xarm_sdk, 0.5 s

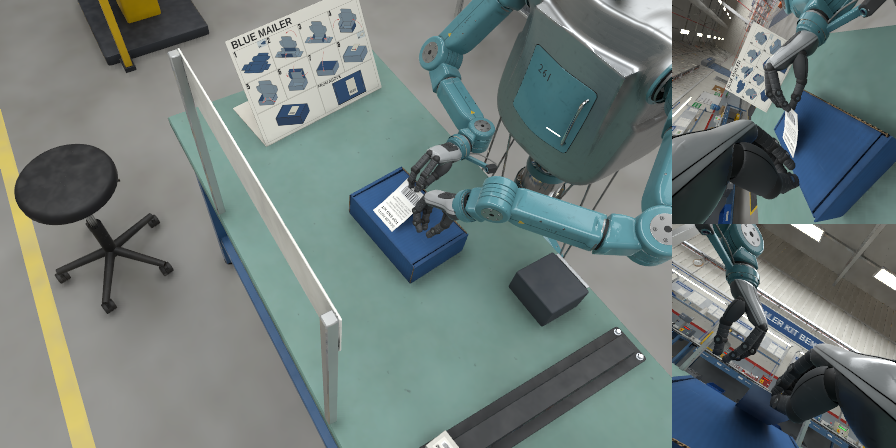R 485 -4 138, 81 21 -55, 57 -4 82, 0, tips 16 40 123, 22 50 124, 4 52 125. L 538 113 149, 31 3 -95, -11 99 0, 6, tips 15 -37 125, 21 -57 126, 4 -57 125. Base. Camera 1031 591 1135, -27 -49 -83, -88 48 0
right.set_servo_cartesian([485.1, -4.4, 137.7, 123.9, -8.6, 98.8])
right.set_gripper_position(0)
right.move_thumb(16.2, 40.2, 123.0)
right.move_index(21.8, 49.8, 123.8)
right.move_middle(4.5, 52.3, 124.5)
left.set_servo_cartesian([537.8, 113.2, 148.5, 179.9, 18.0, -174.0])
left.set_gripper_position(51)
left.move_thumb(15.3, -36.7, 124.5)
left.move_index(21.0, -57.5, 125.9)
left.move_middle(4.1, -57.3, 125.4)
base.move(0.0, 0.0, 0.0)

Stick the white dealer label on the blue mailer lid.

right.set_servo_cartesian([469.9, -6.6, 102.1, 123.9, -8.6, 98.8])
right.move_thumb(19.6, 54.1, 117.8)
right.move_index(20.1, 39.3, 118.9)
right.move_middle(4.6, 48.8, 122.9)
left.set_servo_cartesian([547.7, 100.6, 149.3, 179.9, 18.0, -174.0])
left.set_gripper_position(49)
left.move_thumb(15.4, -36.6, 123.8)
left.move_index(20.9, -57.4, 125.9)
left.move_middle(4.2, -57.8, 125.2)
base.move(-0.2, 0.2, 0.0)
